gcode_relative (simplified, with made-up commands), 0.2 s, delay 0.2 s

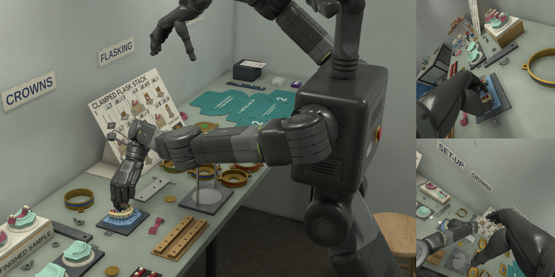R 431 73 511, 0 0 -100, 100 0 0, 96, tips 15 -12 123, 21 106 124, 4 106 125, -13 107 122, -28 104 102. L 580 145 44, 1 4 -100, 4 -100 -4, 12, tips 15 -28 125, 15 -66 125, 7 -44 71, -10 -41 65, -22 -39 58. Base. Camera -288 1313 944, 40 -81 -43, -90 -44 0

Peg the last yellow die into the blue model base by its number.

T2 G91 G1 X-0.4 Y-0.1 Z14.2
